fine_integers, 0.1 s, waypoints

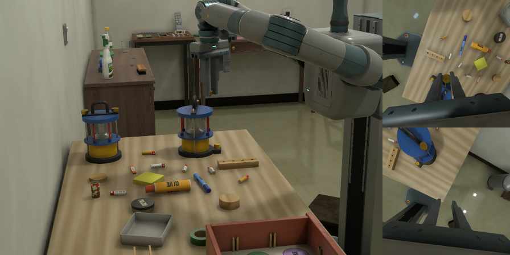R 383 -302 267, 0 0 -100, 16 -99 0, 35. L 558 56 268, -1 0 -100, 92 39 0, 25. Base. Camera 1108 1728 688, -26 -92 -30, -96 28 -3
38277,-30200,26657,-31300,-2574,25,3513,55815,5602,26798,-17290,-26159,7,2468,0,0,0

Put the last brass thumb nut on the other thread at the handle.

38273,-30157,26694,-31305,-2576,19,3513,57717,-4850,25713,-14526,-27852,38,49,13,35,3
